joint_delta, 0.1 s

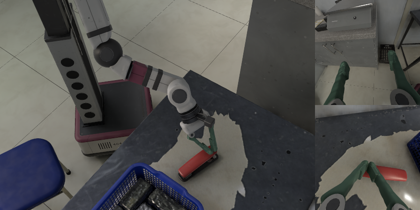R joints 4 40 59 6 -41 -107, 386 -643 77, 38 -54 -75, -91 -39 -17, 0. L joints 11 36 91 -112 51 -34, 529 233 241, 72 -46 -52, -51 -86 4, 100. Torso joints 834. Camera 234 -1150 1064, 1 58 -82, 99 -12 -8

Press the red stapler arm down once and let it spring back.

R533480407482562493500 L503496501492503504500
